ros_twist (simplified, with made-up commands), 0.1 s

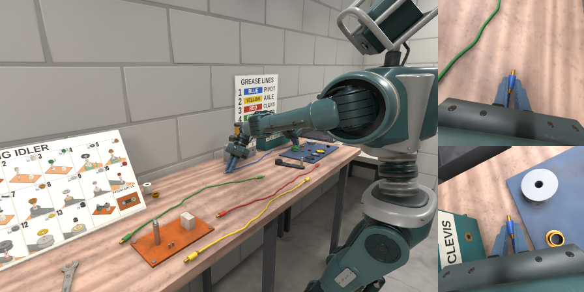R 565 -482 16, -3 -55 -84, -99 16 -6, 12. L 578 119 16, 6 54 -84, 99 -12 0, 12. Base. Camera -148 885 451, 69 -67 -29, -70 -71 -3

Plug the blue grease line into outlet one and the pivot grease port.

right_twist: {linear: {x: 0.000, y: 0.000, z: 0.030}, angular: {x: 0.00, y: 0.00, z: 0.00}}
right_gripper: {position: 0.000}
left_twist: {linear: {x: -0.004, y: -0.010, z: 0.030}, angular: {x: 0.00, y: 0.00, z: 0.00}}
left_gripper: {position: 0.000}
cmd_vel: {linear: {x: 0.000, y: 0.000}, angular: {z: 0.00}}
